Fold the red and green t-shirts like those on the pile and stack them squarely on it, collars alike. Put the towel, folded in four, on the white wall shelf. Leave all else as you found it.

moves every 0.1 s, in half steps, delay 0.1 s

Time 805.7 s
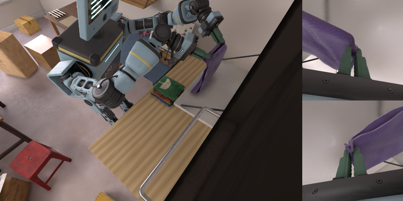C554 R554617390590537479468591525007e453626352 L572617412540537416531409474007e515643509

R521522482 L523524483
R523524483 L523524483
R523524483 L524524485
R523524483 L523524483501500501500
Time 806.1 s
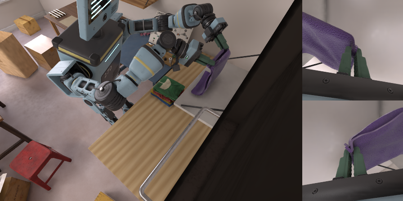C554 R560623385590537479468591525007e454630351 L578622408540537416531409474007e514644504

R521524482501500501500 L521524485
R520524483 L521524485501500501500
R520524483501500501500 L523524486
R521526482 L521524485501500501500
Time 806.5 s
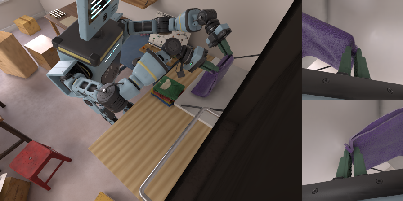C554 R565628382590538480467591526007e455633351 L583628404539538416532409473007e513644499

R521524482501500501500 L521524485
R520524483 L524524485501498501500
R519522485501502501500 L523522486501498501500
R513516490 L513514490501500501500
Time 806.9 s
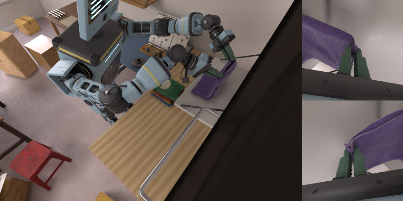C554 R569633378590540480466590527007e457636352 L588633401539539417533410473007e511643491

hold
L500500503
hold
R499498499500500500500
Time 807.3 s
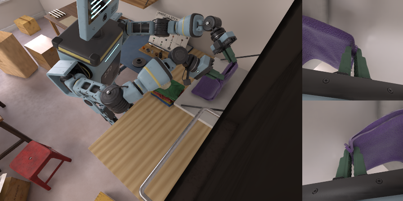C554 R571635378589540480466590528007e457637353 L589634400538540417534410473007e509641488

hold
hold
R500500500
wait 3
R497512500501500501500 L499514501503500503500
